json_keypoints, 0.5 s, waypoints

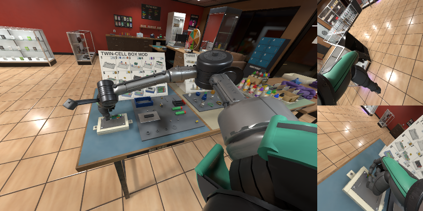R 559 -132 35, 5 0 -100, 99 -11 6, 0, tips 16 36 107, 21 55 108, 7 44 73, -10 41 65, -22 40 59. L 477 360 297, 0 0 -100, -85 -53 0, 96, tips 15 12 123, 21 -106 124, 4 -106 125, -13 -107 122, -28 -104 102. Base. Head -40 30. Camera 131 -58 398, 58 -56 -59, -64 -76 9
{"right": {"points": [552.9, -131.2, 154.7, 549.6, -130.6, 34.3, 569.4, -132.8, 35.4], "thumb": [15.7, 35.6, 106.6], "index": [20.8, 54.6, 108.2], "middle": [6.6, 44.1, 72.7], "ring": [-9.7, 40.8, 65.1], "little": [-21.7, 40.3, 58.8]}, "left": {"points": [476.9, 359.7, 417.5, 428.0, 328.9, 297.4, 526.3, 390.4, 297.6], "thumb": [15.1, 12.0, 123.1], "index": [21.1, -105.7, 124.2], "middle": [4.0, -106.2, 125.3], "ring": [-12.5, -106.9, 121.5], "little": [-28.1, -104.4, 102.2]}, "base": [0.0, 0.0, 0.000], "head": [-0.704, 0.522]}

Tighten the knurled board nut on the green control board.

{"right": {"points": [552.7, -131.5, 154.1, 547.7, -130.7, 33.7, 570.8, -133.2, 34.9], "thumb": [20.1, 32.1, 106.6], "index": [17.8, 59.7, 107.9], "middle": [6.6, 44.1, 72.8], "ring": [-9.8, 40.8, 64.4], "little": [-21.5, 40.3, 58.8]}, "left": {"points": [477.1, 359.6, 417.4, 428.1, 328.9, 297.4, 526.5, 390.4, 297.5]}}
